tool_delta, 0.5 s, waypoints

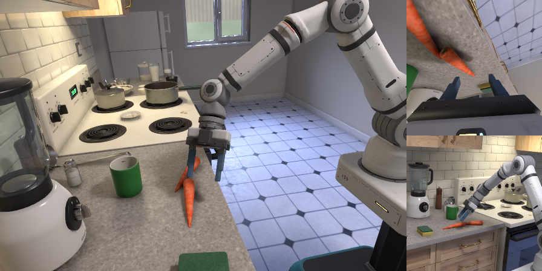R -16 375 563, -18 82 -55, 95 -1 -32, 66. Camera 452, -2 42 91, 100 5 0

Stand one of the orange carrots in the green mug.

R508478494499500500500
